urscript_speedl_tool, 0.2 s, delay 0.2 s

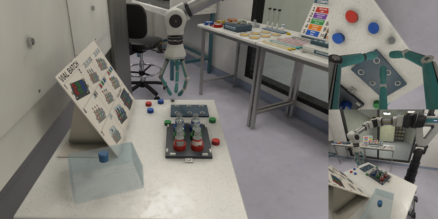R 40 475 1114, 1 100 -1, 94 0 33, 28, tips 0 -20 200, 18 10 200, -18 10 200. Base. Camera 536, -1 45 90, 100 1 0

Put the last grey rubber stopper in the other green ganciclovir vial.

speedl(in_tool([0.007, -0.001, 0.003, 0.00, 0.00, 0.00]), a=5)
rq_move(214)
set_thumb([0.000, 0.000, 0.000])
set_index([0.000, 0.000, 0.000])
set_middle([0.000, 0.000, 0.000])
set_base([0.000, 0.000, 0.00])
